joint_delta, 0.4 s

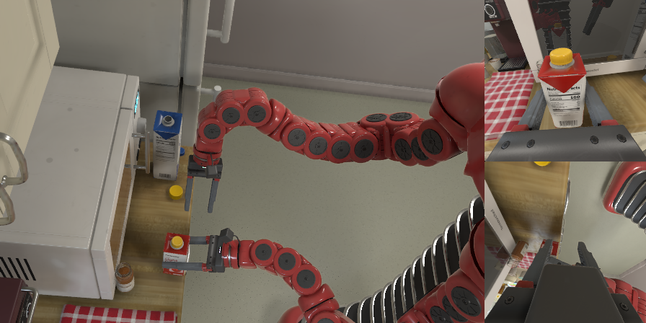R joints 57 18 -36 12 -10 -39 90, 634 -117 121, 2 43 -90, -100 -7 -6, 47. L joints -51 0 27 25 -15 -21 -107, 690 6 97, 97 -3 -25, -3 -100 0, 54. Torso joints 789. Camera 645 564 1280, -8 -58 -81, -99 -5 14

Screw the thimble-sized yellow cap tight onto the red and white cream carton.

R578460519526480499235500 L406525472459435517510495
